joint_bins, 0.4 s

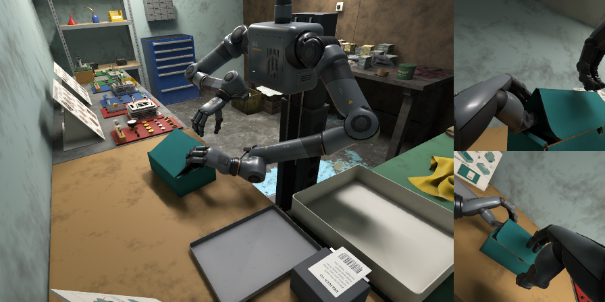R joints 44 42 -84 137 -4 -95 91, 409 7 152, 23 1 -97, 97 13 23, 59, tips 17 9 124, 27 85 125, 6 84 125, -16 84 121. L joints 6 56 -51 111 62 36 7, 522 112 120, 54 -77 -34, -59 -6 -81, 17, tips 17 -31 122, 25 -63 123, 6 -66 123, -14 -66 121. Torso joints 692. Base. Camera 797 857 597, -42 -76 -50, -86 50 -5

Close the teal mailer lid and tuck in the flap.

128 128 128 128 128 128 128 156 128 128 128 128 128 128 128 128 128 128 128 128 128 123 130 129 131 123 122 4 128 127 128 128 131 127 128 131 129 127 129 127 128 128 128 128
